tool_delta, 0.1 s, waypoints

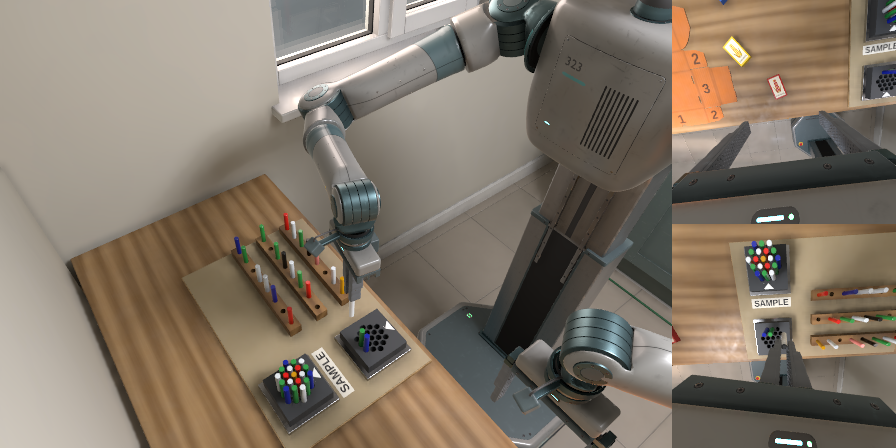R 30 831 588, 0 100 1, -40 0 92, 11. L 304 777 288, 0 100 0, -58 0 81, 128. Base. Camera 1049, 0 73 68, 100 1 0

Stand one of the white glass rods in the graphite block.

R494484503500500500489 L500501499500500500500 B501499500
